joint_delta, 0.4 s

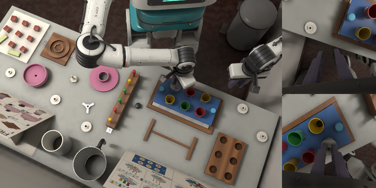R joints 100 13 -103 106 -83 77 -23, 367 3 101, 0 0 -100, -91 -41 0, 14. L joints 94 56 -90 118 93 -92 62, 397 230 137, 0 0 -100, -1 -100 0, 28. Torso joints 370. Base. Camera 728 -158 1185, -29 1 -96, 7 100 -1

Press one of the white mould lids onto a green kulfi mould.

R501502501502501501500486 L501500501500501499500500 B500500500
